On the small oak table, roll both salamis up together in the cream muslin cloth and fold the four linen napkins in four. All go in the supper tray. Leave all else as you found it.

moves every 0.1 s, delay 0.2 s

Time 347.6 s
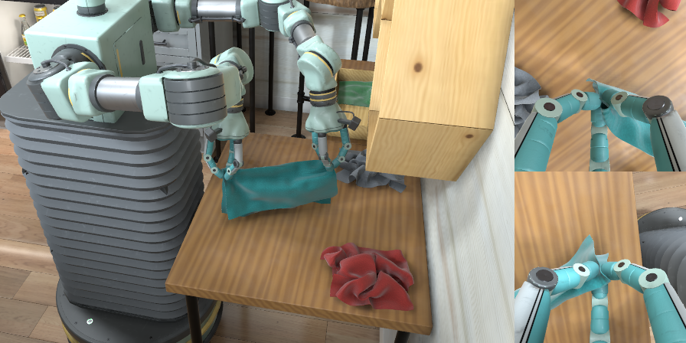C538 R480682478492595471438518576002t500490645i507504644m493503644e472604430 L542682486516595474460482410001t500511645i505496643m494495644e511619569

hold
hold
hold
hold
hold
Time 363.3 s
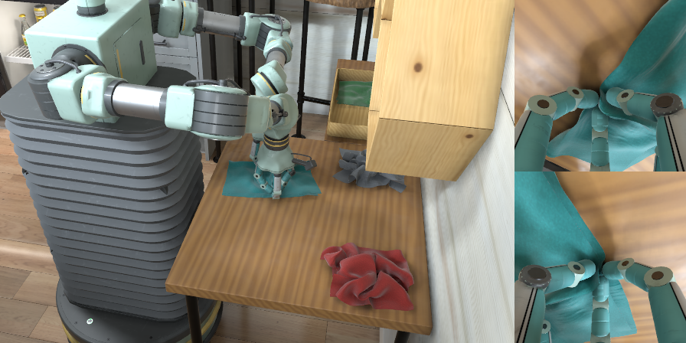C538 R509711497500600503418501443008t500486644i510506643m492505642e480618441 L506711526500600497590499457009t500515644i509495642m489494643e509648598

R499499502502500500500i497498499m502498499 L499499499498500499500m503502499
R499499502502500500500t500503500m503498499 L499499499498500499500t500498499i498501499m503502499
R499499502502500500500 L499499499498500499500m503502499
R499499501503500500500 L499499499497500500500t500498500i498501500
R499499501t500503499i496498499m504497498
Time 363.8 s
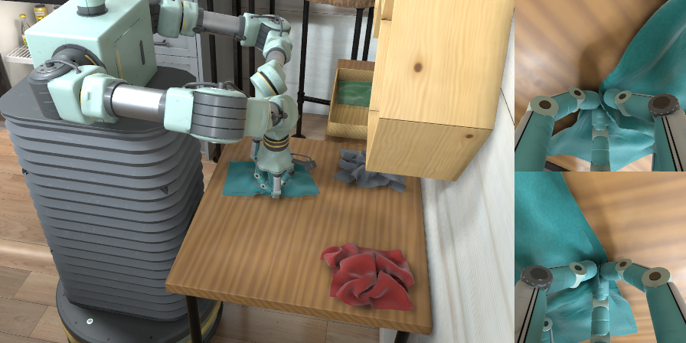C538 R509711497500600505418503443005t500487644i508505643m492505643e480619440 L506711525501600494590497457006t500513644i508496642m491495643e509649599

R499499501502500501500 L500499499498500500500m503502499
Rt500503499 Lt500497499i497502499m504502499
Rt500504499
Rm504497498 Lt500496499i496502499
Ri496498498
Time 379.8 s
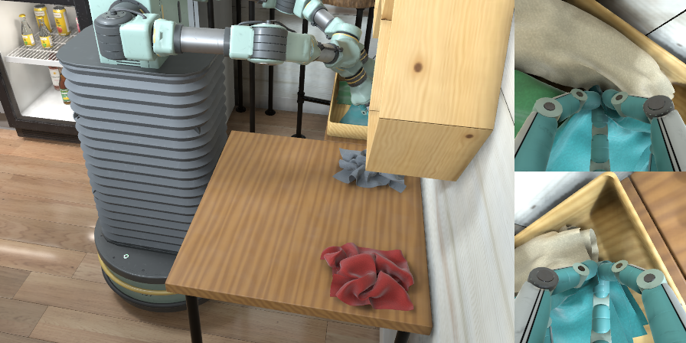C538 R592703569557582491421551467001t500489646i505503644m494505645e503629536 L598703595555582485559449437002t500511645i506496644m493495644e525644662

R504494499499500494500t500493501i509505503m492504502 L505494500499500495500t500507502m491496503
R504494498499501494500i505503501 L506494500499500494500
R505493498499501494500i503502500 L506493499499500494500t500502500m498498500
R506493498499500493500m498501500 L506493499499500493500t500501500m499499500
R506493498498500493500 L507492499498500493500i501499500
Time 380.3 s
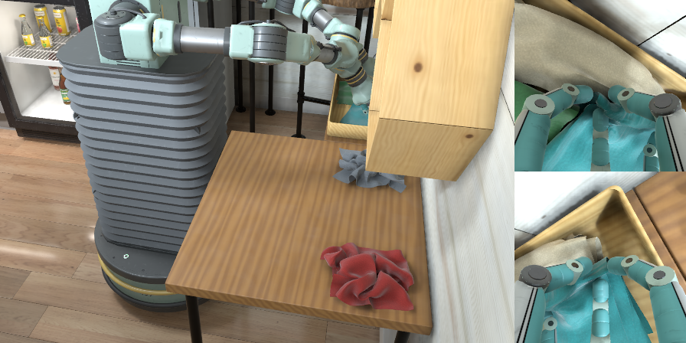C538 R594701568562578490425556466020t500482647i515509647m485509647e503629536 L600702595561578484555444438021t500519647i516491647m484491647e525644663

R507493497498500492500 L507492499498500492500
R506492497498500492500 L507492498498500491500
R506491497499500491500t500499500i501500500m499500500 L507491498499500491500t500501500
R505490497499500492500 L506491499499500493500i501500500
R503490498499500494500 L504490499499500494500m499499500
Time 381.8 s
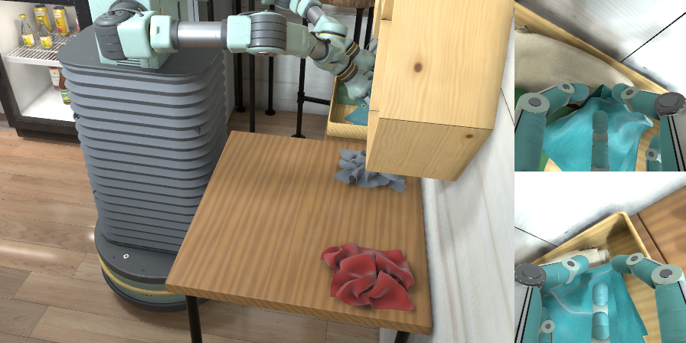C538 R592693568574566487435567464029t500477647i519511646m480511647e503621532 L598693597573565481544433440029t500523647i520489647m480489647e524643670

R479496502 L480497508501500503500
R479496502500500503500t500498500i502501500m498501500 L479498508501500503500t500502500i502499500m498499500
R477497502500500504500t500498500 L479496509501500504500
R477498503501500504500t500497500i503502500m497502500 L478497509501500504500t500503500i502498500m497498500
R476498503501500504500m498501500 L477497510501500504500
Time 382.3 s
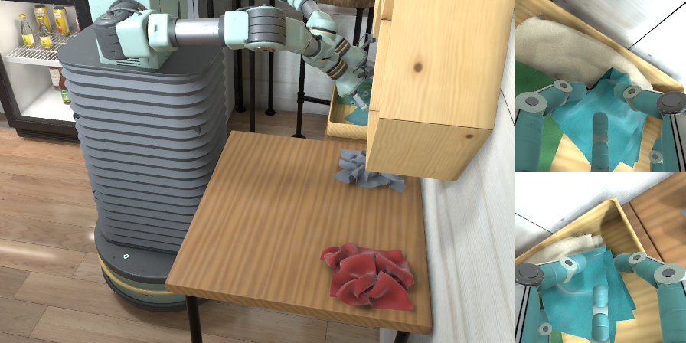C538 R585692569573567488434566464034t500475647i521512646m478512647e502617529 L592692600571567481546434440034t500525647i522488647m479488647e524639675

R476498503501500504500 L477498510501500504500
R482498501 L483498507
hold
hold
L499499500
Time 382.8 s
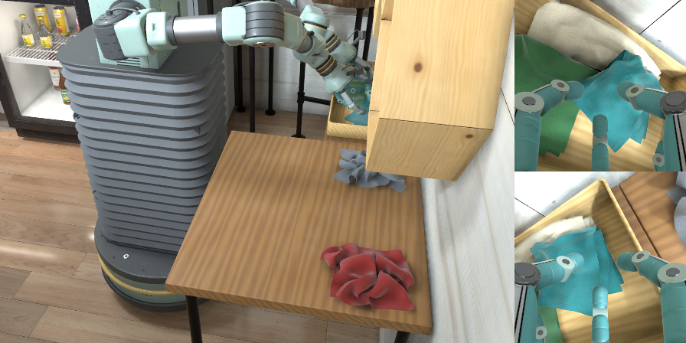C538 R575692570569571488430562465040t500472647i524514646m476514647e501613527 L583692604568571482549438439040t500528647i524486647m476486647e522637681

R499499500
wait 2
R496496497500500501500 L497498497500500503500t500499500i500501500m501501500
R494494494 L495498495499500505500i498501499m502501499
R491492491501499503500 L494497493499500508500t500498500i499501500
R489493489501499503500 L493498492498500509500
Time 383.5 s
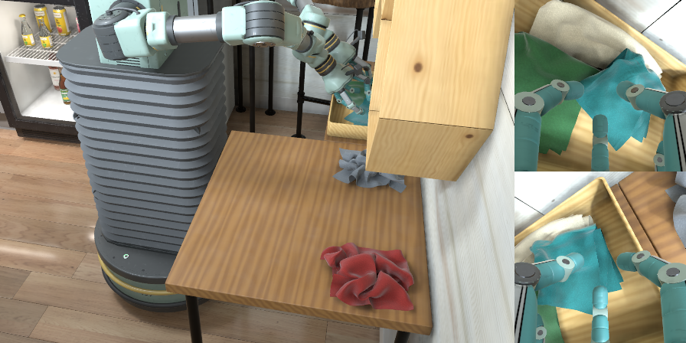C538 R575692570569572488430562465040t500472647i524514646m476514647e501613527 L582692605567572482550438439040t500528647i524486647m476486647e522636681

R488492487502499504500 L492498491497500511500t500496498i495503498m505503498
R486492485502498504500 L491498490496501512500t500497500i498502500m502501501
R485491483502498505500 L491499489496501513500t500496499i495503498m504502499
R483491482502498505500e491489478 L491499488496501513500t500499501i499501501m500500501
R482492480503498506500 L492499487495501514500t500498499i497502499m503502499
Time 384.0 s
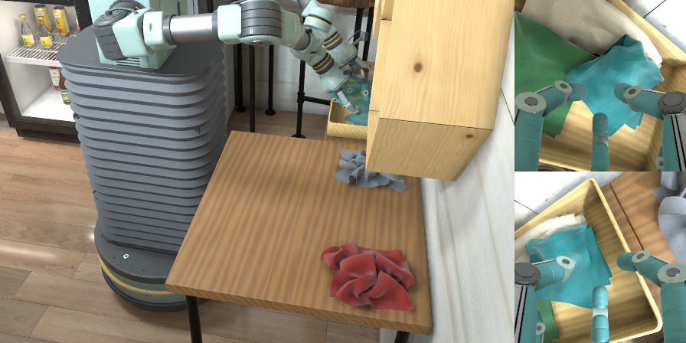C538 R571689566566575490427559465040t500472647i524514646m476514647e499609521 L580692601557580480558444441031t500524646i520488646m480488646e523635679

R481492478503498506500 L492500486494500515500t500494498i493504497m508505497
R479493476503498507500 L492500486494500516500t500499500i499501500m501501500
R478494474503497507500 L492502485493500516500t500496499i495503498m504503498
R477494473504497507500 L492503485493500515500t500502501i502499501m498499501
R477494471504497507500 L492506485492500515500t500497499i496502499m505503499
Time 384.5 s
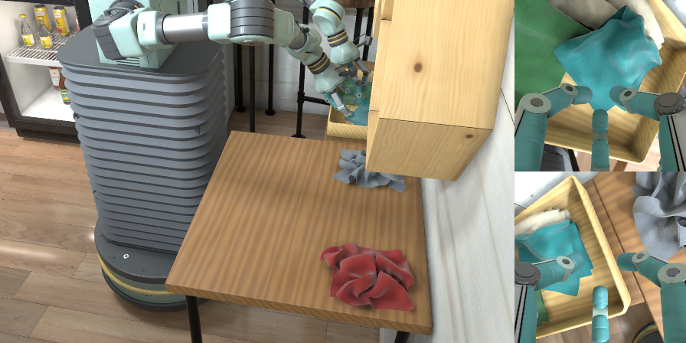C538 R564687558560580495424554465040t500472647i524514646m476514647e494605510 L576693596540588473568453444020t500519645i515492644m485491644e524635676

R476495470504497507500 L493509484492500515500t500501501i501499501m499499501
R476495469504497507500e478495468 L493512484491501515500t500496499i496502499m504502499
R476495469505497507500 L494513485491500514500t500501501i502499501m499499501
R477496469505497507500 L494514486491500514500t500497499i496502499m504502499
R477497470505497507500 L495514487491500513500t500501501i501499501m499499501
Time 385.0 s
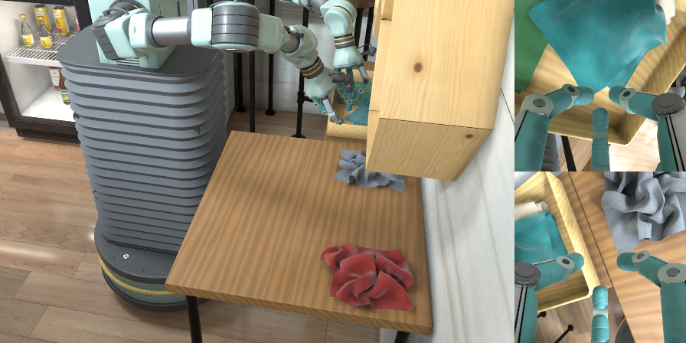C538 R554685547552586502420549464040t500472647i524514646m476514647e485602496 L573696590519591464577463448018t500519646i514492645m486492645e525639671

R479497472504497506500 L495514487492500512500t500496498i495503498m504503498
R480498475503498506500 L496513489492500510500t500501501i501499501m499500501
R483498479503498505500 L496511490493500509500t500496498i495503498m505503498
R488498486 L497507494t500502501i502499501m499499501
Lt500501501i504498502m496498502
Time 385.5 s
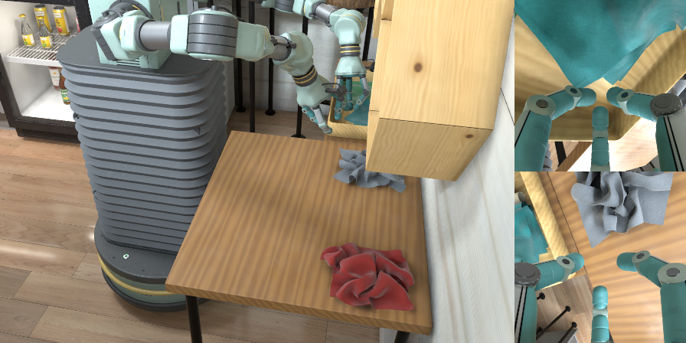C538 R545684535544589510418544464040t500472647i524514646m476514647e474602484 L570702584503588453583472452012t500516645i511493644m488493644e524646666

R497498498
Lt500501501
hold
hold
hold
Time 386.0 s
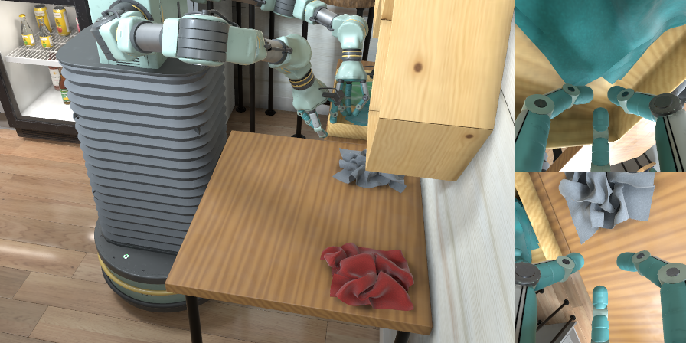C538 R542684531541591512417542464040t500472647i524514646m476514647e471602480 L570704582498587450585475453019t500518646i515491646m484491646e524648664

hold
R500499501 L499498502
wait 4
L499500500
L499501500
L499503500
L499504501
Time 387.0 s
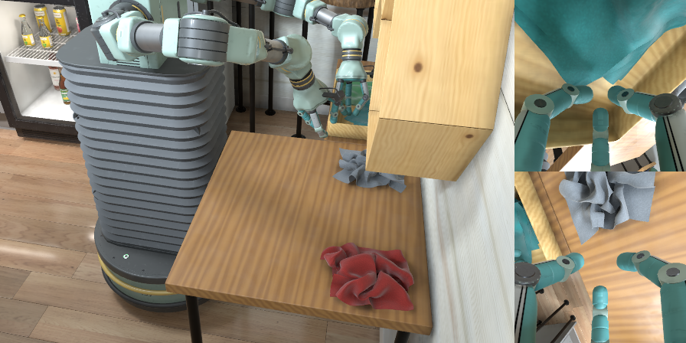C538 R543684532541591512417542464040t500472647i524514646m476514647e471602480 L570704582498587450585474453019t500518646i515491646m484491646e524648665

L499504501
L499504501
L498504501
L498504501
L499504501
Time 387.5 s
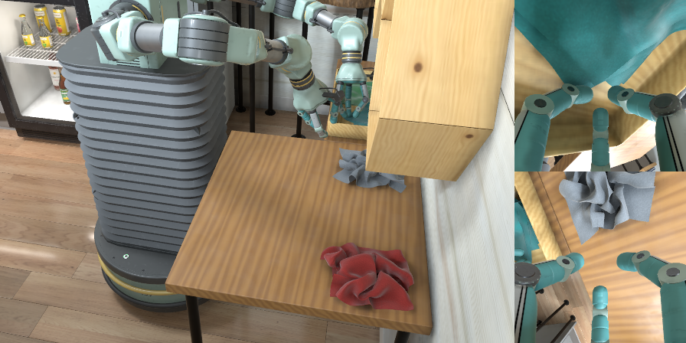C538 R543684532541591512417542464040t500472647i524514646m476514647e471602480 L570706582498587450585474453019t500518646i515491646m484491646e524649664

L499504501
hold
L499501500
hold
L499499500i502499501
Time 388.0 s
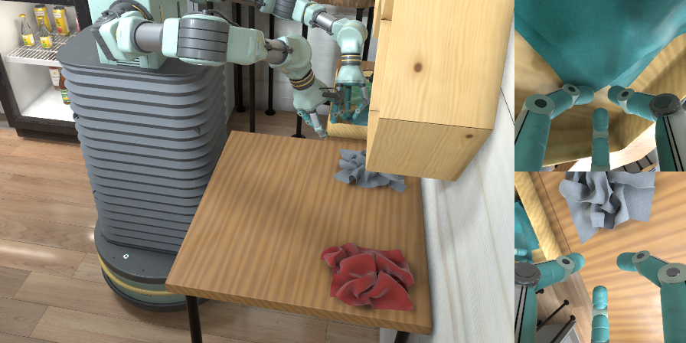C538 R543684532541590512417542464040t500472647i524514646m476514647e471602480 L570708583498587450585475453018t500518646i514492646m484491646e524650664

Li503498502
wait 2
Li504498502
hold
Li504497502
L498499499500500501500
L498499496i504497502
L497499494500499501500i505497502
L497499492
L497499492
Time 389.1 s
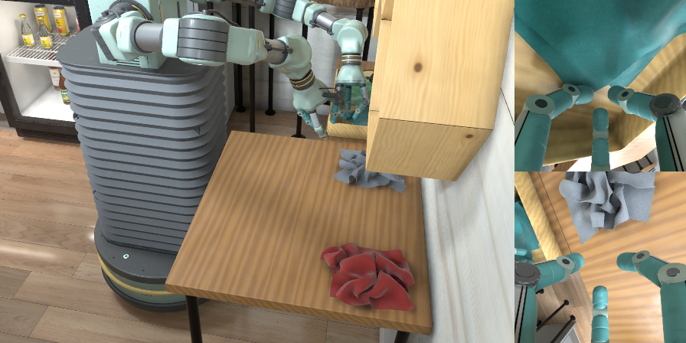C538 R543684532541591512417542464040t500472647i524514646m476514647e471602480 L570708582498587450585475453019t500518646i515492646m484491646e524650664

L497500491
L497500491
L496500491
L496500492
L497500492
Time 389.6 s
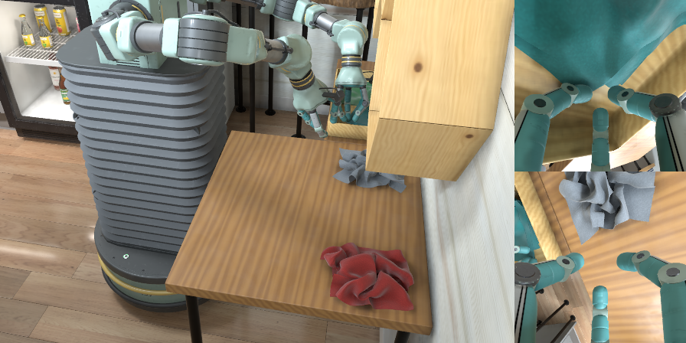C538 R543684532541591512417542464040t500472647i524514646m476514647e471602480 L569708579498587450585475454020t500518646i516491647m484491646e524650661

L497500492
L497500492i503498501
L497500492
L497500492i502498501
L497500492
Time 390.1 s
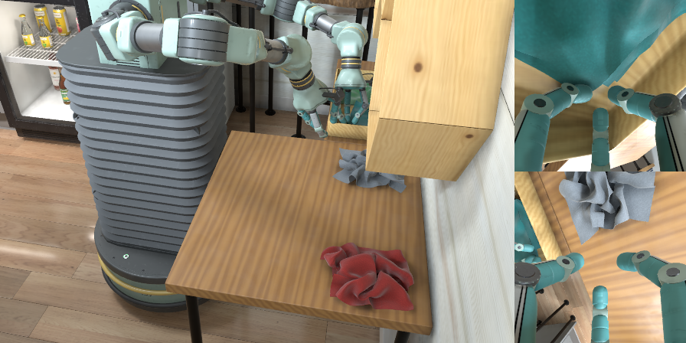C538 R543684532541591512417542464040t500472647i524514646m476514647e471602480 L568708576498587450585476454020t500518646i516491647m484491646e524650659

L497500492
L497500494
hold
hold
hold
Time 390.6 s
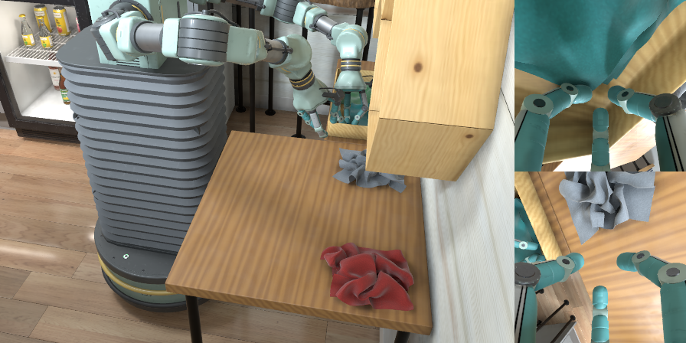C538 R543684532541591512417542464040t500472647i524514646m476514647e471602480 L568708572498587450585475454020t500518646i516491647m484491646e524650656

L500500499500496500500
L502500499500491500500i502498501
L504500499500487500500
L505500499500485500500
L506500499500484500500
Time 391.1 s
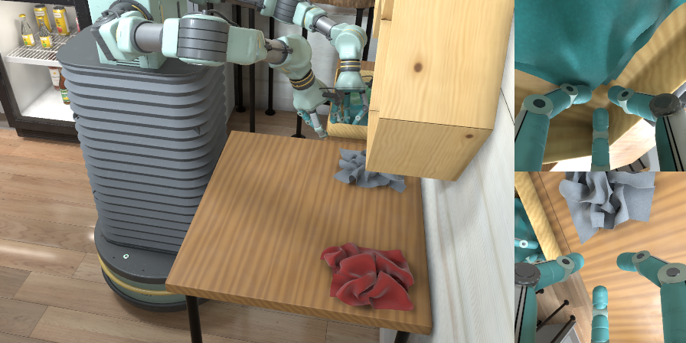C538 R543684532541591512417542464040t500472647i524514646m476514647e471602480 L568708572501587450588476458020t500518646i516490647m484491646e524650656

L506499500500485500500i502500502
L504496500500488500500
L502493501500492500500t500501500i503500501m499499500
L501489501500494500500i504500501
L501487502499494500500t500502500i502500500
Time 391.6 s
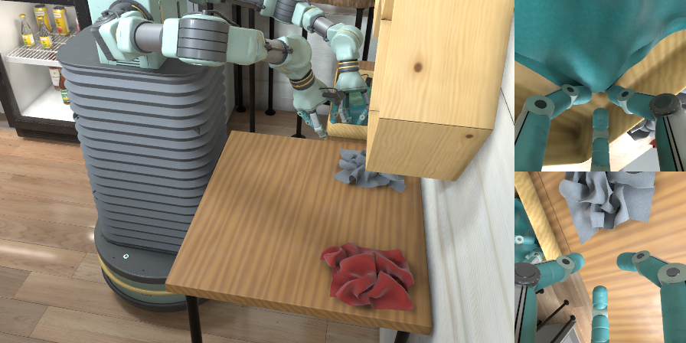C538 R543684532541591512417542464040t500472647i524514646m476514647e471602480 L571707571510587452594476476020t500518646i515490647m484491646e524651657

L501486502499493499500t500501500i500500499
L503487503499491499500t500502500i500500499m499499500
L507488505500489499500t500501500
L512489507499487499500t500502500m498499500
L517491509499485499500
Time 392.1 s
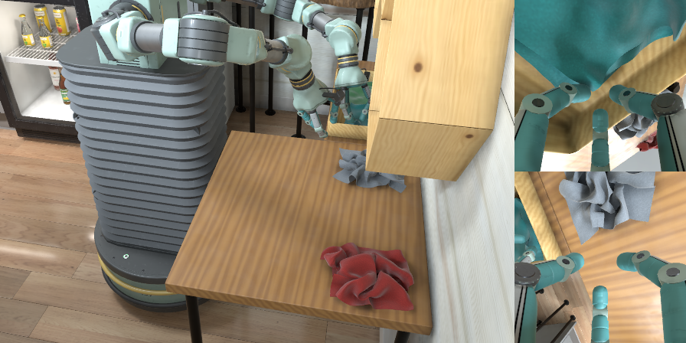C538 R543684532541591512417542464040t500472647i524514646m476514647e471602480 L572703572515586452596475486024t500520646i518490647m483490647e525649659

L521492511498484499500t500502500i502499500m498499500
L524493512497483499500
L525494513497483498500
L523496512497483498500t500501500m499499500
L521498511497485498500
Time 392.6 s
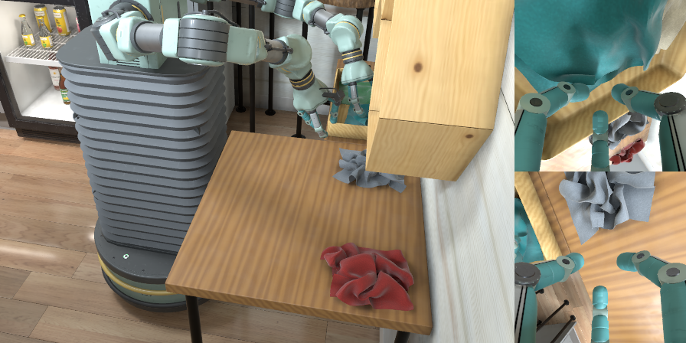C538 R543684532541591512417542464040t500472647i524514646m476514647e471602480 L581700576526585455596474508028t500522646i519489647m481489647e525648660

L514498508
L507499505499495499500
hold
hold
hold
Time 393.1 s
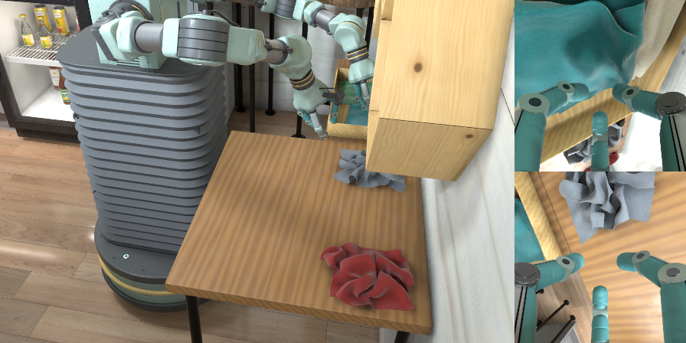C538 R543684532541591512417542464040t500472647i524514646m476514647e471602480 L588700579535583457593473523030t500523646i520489647m480488647e525648660

hold
L498500501
L497502502499500499500
L496504503
L496505503
L496505503
L496505502
